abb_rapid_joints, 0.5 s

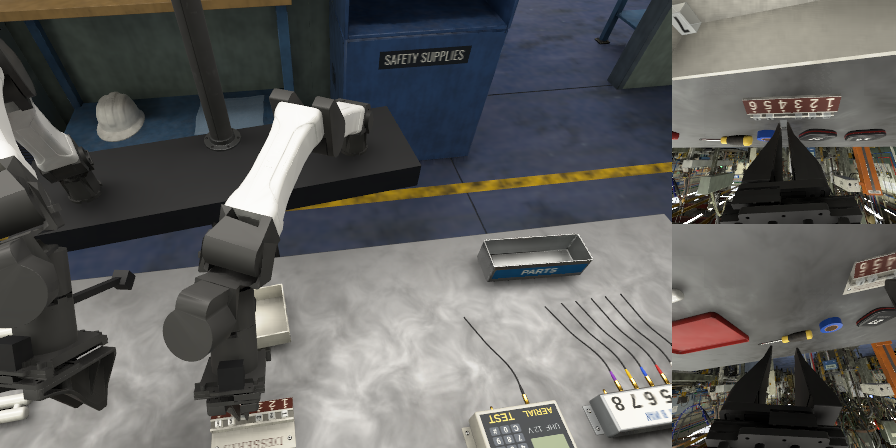R joints 16 27 79 35 108 36, 567 -187 121, 66 -13 -74, 38 91 17, 31. L joints 33 62 38 40 104 22, 603 -18 38, 65 -14 -75, 13 99 -7, 8. Camera 797 66 645, -62 16 -77, 25 97 0
T_ROB_R: MoveAbsJ [15.6,27.4,78.9,34.7,107.8,35.6], vmax, fine, tool0;
T_ROB_R: g_MoveTo 30.8;
T_ROB_L: MoveAbsJ [32.6,61.7,38.5,39.9,103.6,21.8], vmax, fine, tool0;
T_ROB_L: g_MoveTo 7.8;

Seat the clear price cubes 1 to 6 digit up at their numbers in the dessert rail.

T_ROB_L: MoveAbsJ [32.6,61.6,39.8,39.1,103.7,21.9], vmax, fine, tool0;
T_ROB_L: g_MoveTo 0.0;
